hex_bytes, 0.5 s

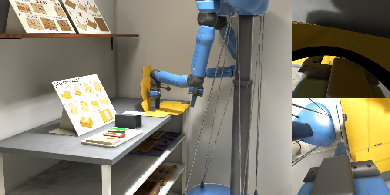R 316 475 2522, -26 96 -14, -92 -20 33, 0. L 60 477 2435, 0 100 0, 30 0 96, 94. Base. Camera 492, 0 16 99, 100 0 0

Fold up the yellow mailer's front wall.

7F281B805800800800FFF800800800800800800000800800800
